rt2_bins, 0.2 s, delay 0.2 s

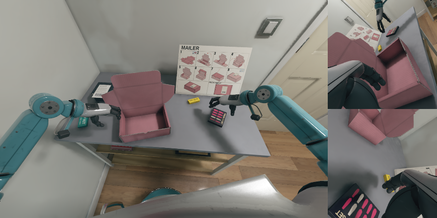R 462 -397 75, 16 -13 -98, 66 75 1, 96, tips 15 -11 123, 21 105 125, 4 105 125. L 467 166 129, 11 -5 -99, -34 93 -9, 60, tips 15 -9 124, 21 -84 125, 4 -84 125. Base. Camera 134 -15 581, 61 -12 -78, -19 -98 0

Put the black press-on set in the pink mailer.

0 128 128 128 128 128 128 0 128 128 128 128 128 128 128 128 128 128 128 128 128 128 128 95 128 128 128 128 128 128 128 128 128 128 128 128
